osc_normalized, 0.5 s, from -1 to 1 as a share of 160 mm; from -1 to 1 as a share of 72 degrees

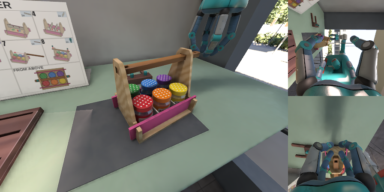R 346 -297 123, 0 -1 -100, -79 61 0, 22, tips 0 -17 124, 18 0 124, 0 19 124, -18 0 124. L 388 290 214, 18 -98 -1, 70 12 70, 91, tips 0 53 123, 52 0 123, 0 -52 124, -53 0 123. Base. Head -24 38. Camera 156 -35 184, 72 -32 -62, -40 -92 0

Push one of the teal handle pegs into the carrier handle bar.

[-0.007, 0.083, 0.004, 0.000, 0.000, 0.000, 0.98, 0.000, 0.058, -0.005, -0.057, 0.000, -0.004, 0.000, -0.052, -0.004, 0.052, 0.000, -0.004, 0.000, 0.000, 0.000, 0.000, 0.000, 0.000, -0.46, 0.000, 0.000, 0.000, 0.000, 0.000, 0.000, 0.000, 0.000, 0.000, 0.000, 0.000, 0.000, 0.000, 0.000, 0.000, 0.000, 0.000]
